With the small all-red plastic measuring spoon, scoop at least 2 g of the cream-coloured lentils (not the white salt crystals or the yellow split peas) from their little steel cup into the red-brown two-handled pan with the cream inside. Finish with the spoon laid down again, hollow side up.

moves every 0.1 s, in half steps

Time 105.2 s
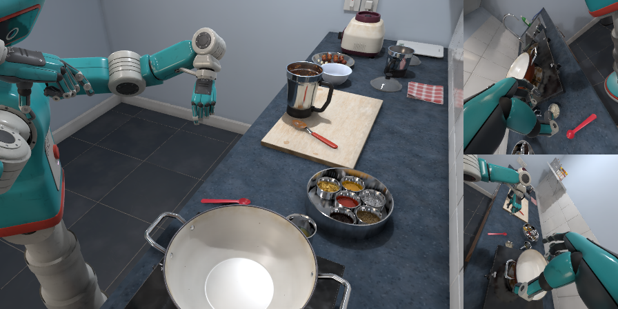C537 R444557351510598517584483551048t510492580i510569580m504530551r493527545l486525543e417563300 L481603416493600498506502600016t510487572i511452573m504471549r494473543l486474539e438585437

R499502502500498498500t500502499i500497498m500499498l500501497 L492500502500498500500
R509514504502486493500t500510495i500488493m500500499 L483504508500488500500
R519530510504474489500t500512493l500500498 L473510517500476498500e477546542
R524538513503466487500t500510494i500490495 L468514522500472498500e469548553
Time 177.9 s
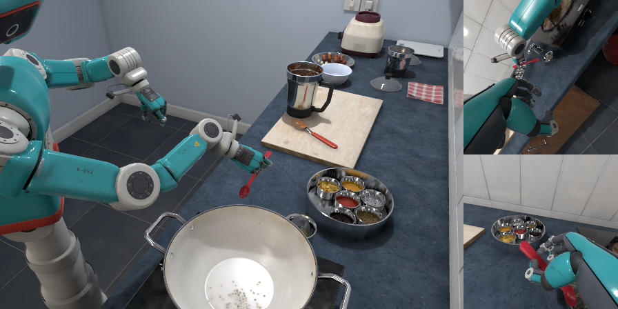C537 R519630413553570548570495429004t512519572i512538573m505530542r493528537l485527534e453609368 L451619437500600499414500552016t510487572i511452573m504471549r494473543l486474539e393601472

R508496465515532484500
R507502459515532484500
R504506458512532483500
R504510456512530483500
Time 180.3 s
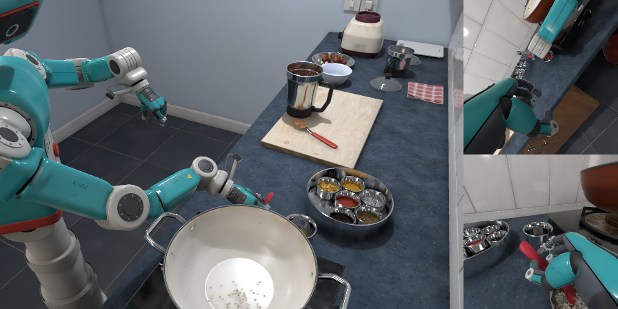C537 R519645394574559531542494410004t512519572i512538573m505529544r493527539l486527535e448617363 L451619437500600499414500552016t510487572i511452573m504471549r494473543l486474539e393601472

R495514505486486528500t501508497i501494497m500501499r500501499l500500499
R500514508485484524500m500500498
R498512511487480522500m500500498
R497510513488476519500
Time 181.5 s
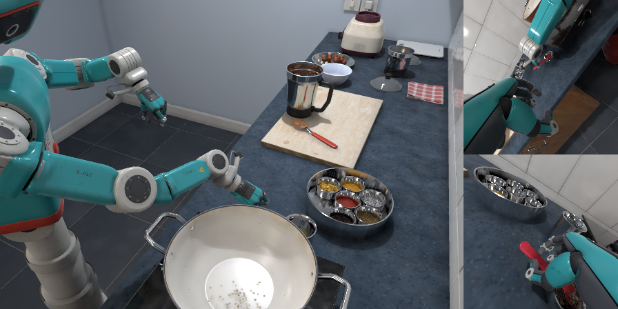C537 R515654404527592529582494444004t512520572i512538573m505529542r493528538l486527534e451612368 L451619437500600499414500552016t510487572i511452573m504471549r494473543l486474539e393601472

R483506514480472513500
R480506513482470510500
R478504511481470509500
R476502510481470509500
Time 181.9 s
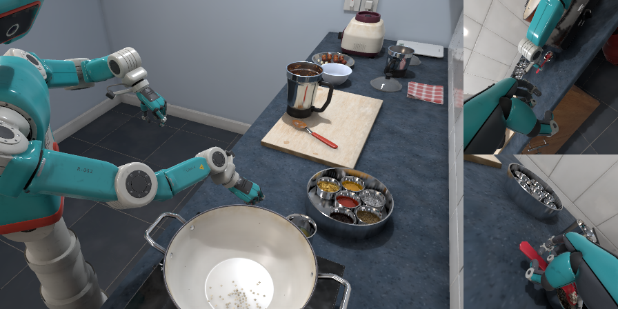C537 R512656408514597521593494464004t512520572i512538573m505529542r493528538l486527534e451611370 L451619437500600499414500552016t510487572i511452573m504471549r494473543l486474539e393601472

R475500508481468507500
R475500506481468507500
R474500504481468505500
R474500504481468505500
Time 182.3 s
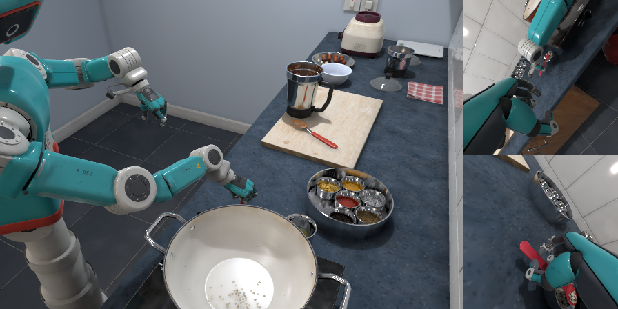C537 R507656409507599510599494484004t512520572i512538573m505529542r493528538l486527534e451612369 L451619437500600499414500552016t510487572i511452573m504471549r494473543l486474539e393601472

R476498502480470503500e506498490
R479498499482474502500
R487498497490486500500
hold
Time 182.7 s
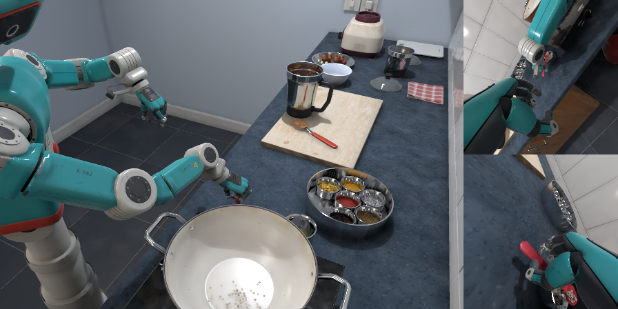C537 R504657410505600499600495503004t512520572i512538573m505529542r493528538l486527534e451612366 L451619437500600499414500552016t510487572i511452573m504471549r494473543l486474539e393601472

hold
hold
hold
hold
R498498499
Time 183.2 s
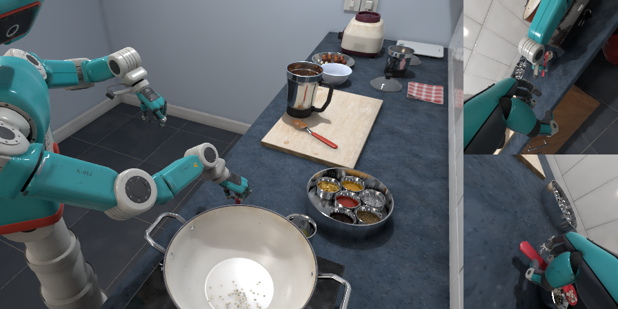C537 R504657410505600499600495503004t512520572i512538573m505529542r493528538l486527534e451612366 L451619437500600499414500552016t510487572i511452573m504471549r494473543l486474539e393601472

hold
hold
hold
R515478492502502500500
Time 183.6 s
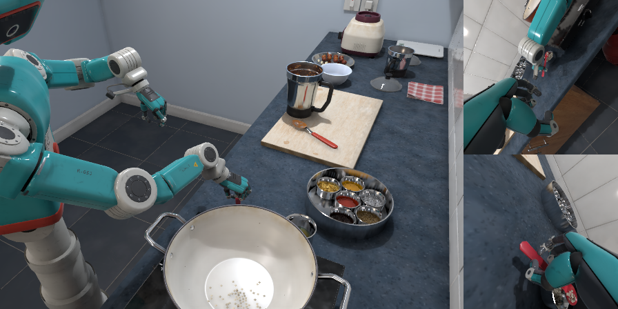C537 R504657410505600499600495503004t512520572i512538573m505529542r493528538l486527534e451612367 L451619437500600499414500552016t510487572i511452573m504471549r494473543l486474539e393601472

R531456491504506501500
R539438482504510501500
R541426474502514500500
R539418466500516500500
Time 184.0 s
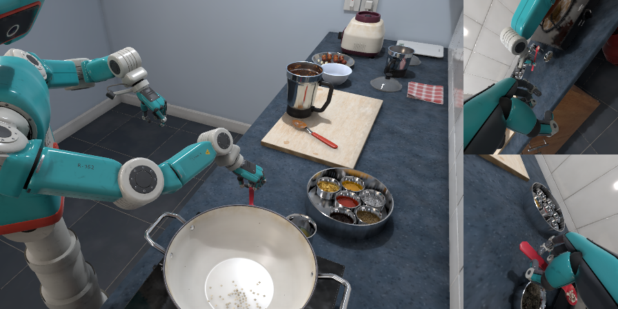C537 R512645407505600501600495496004t512520572i512538573m505529542r493528538l486527534e455606367 L451619437500600499414500552016t510487572i511452573m504471549r494473543l486474539e393601472

R536416463500516500500
R535418459500516500500
R534420455500518498500
R533424449500520498500
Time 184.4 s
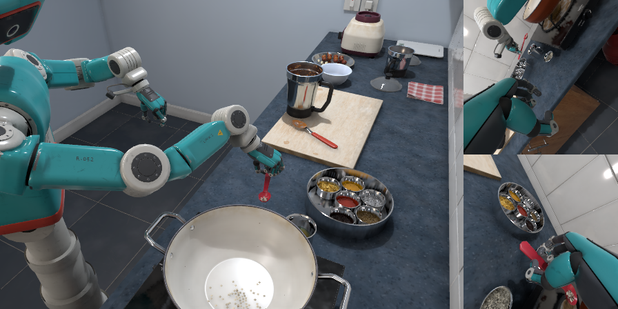C537 R521626398505600501598495482004t512520572i512538573m505529542r493528538l486527534e460598365 L451619437500600499414500552016t510487572i511452573m504471549r494473543l486474539e393601472

R532428443500522500500
R529434440502526500500
R526440436502528500500
R521448431502524500500
